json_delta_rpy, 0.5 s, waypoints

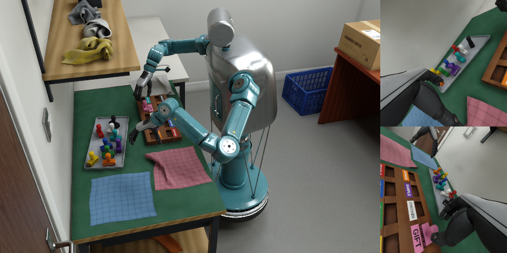R 503 -114 904, 4 0 -100, 80 59 3, 44, tips 15 17 124, 21 76 126, 4 76 125. L 547 265 917, 0 0 -100, -94 33 1, 96, tips 15 12 123, 21 -106 124, 4 -106 125. Base. Camera 660 1445 1901, -20 -77 -61, -97 25 1

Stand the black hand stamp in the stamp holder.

{"right": {"position": {"x": 164.5, "y": 84.8, "z": -1.2}, "rotation": {"roll": -0.4, "pitch": 2.2, "yaw": -30.9}, "thumb": {"thumb_x": 0.1, "thumb_y": 0.1, "thumb_z": 0.0}, "index": {"index_x": 0.0, "index_y": 0.2, "index_z": 0.0}, "middle": {"middle_x": 0.0, "middle_y": 0.1, "middle_z": 0.0}}, "left": {"position": {"x": 0.4, "y": 0.2, "z": -0.3}, "thumb": {"thumb_x": 0.0, "thumb_y": -0.1, "thumb_z": 0.0}, "middle": {"middle_x": 0.1, "middle_y": -0.6, "middle_z": 0.3}}}
